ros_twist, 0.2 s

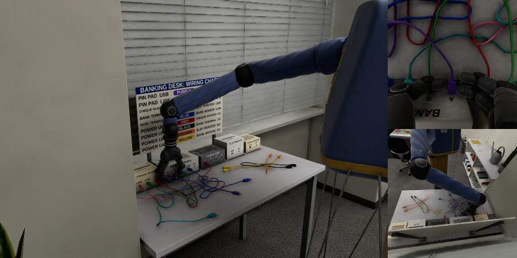R 875 -125 27, 4 0 -100, 44 90 1, 23, tips 0 -23 158, 15 23 160, -15 23 160. Camera 117 1081 721, 44 -85 -29, -89 -45 -2

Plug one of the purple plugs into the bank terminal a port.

twist: {linear: {x: -0.020, y: 0.003, z: 0.053}, angular: {x: 0.00, y: 0.00, z: 0.00}}
gripper: {position: 0.029}
thumb: {thumb_x: 0.000, thumb_y: 0.000, thumb_z: 0.000}
index: {index_x: 0.000, index_y: -0.007, index_z: 0.002}
middle: {middle_x: 0.000, middle_y: 0.000, middle_z: 0.000}
